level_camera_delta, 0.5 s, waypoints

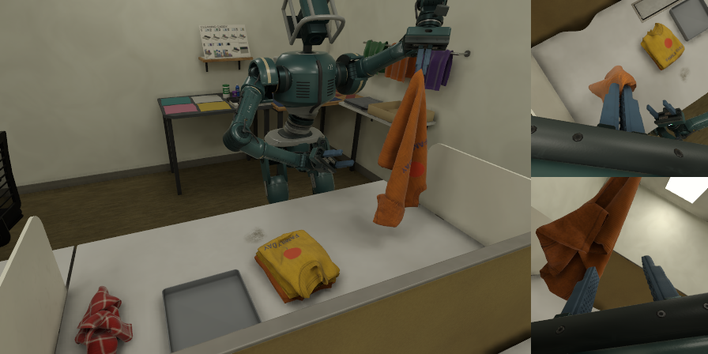R 274 453 1021, 59 -41 -69, -70 -68 -20, 57. L 438 152 940, -18 87 -46, -93 0 37, 4. Base. Camera 706, 0 46 89, 100 0 0

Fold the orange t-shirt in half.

R520504482469509505494 L500500500500500500496 B500500500
